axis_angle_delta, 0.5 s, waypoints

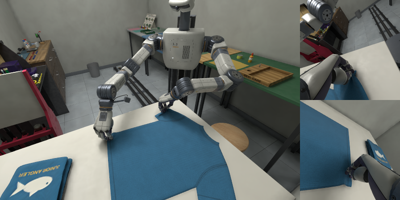R 817 -240 816, 1 0 -100, 99 16 1, 0, tips 13 58 120, 22 49 125, 3 47 125, -12 47 122, -27 49 109. L 539 -15 815, 0 0 -100, 36 93 0, 0, tips 15 -54 118, 22 -54 124, 4 -53 124, -12 -51 122, -27 -53 109. Base. Camera 1197 106 1362, -77 -26 -58, -29 96 -5

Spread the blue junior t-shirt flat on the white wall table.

right position: 0.1 0.0 0.6; rotation: 0.06 -1.00 0.07 0.1; thumb: 0.7 2.2 -1.5; index: -0.4 -2.0 -1.1; middle: 0.2 -0.8 -0.6; ring: -0.1 0.3 0.1; little: -0.1 0.3 0.0
left position: 0.1 0.0 -0.1; thumb: 0.6 -2.5 -1.7; index: -0.2 1.9 -1.0; middle: 0.1 1.0 -0.5; ring: 0.0 -0.1 0.0; little: 0.0 0.1 0.0
base: 0.0 0.0 0.0
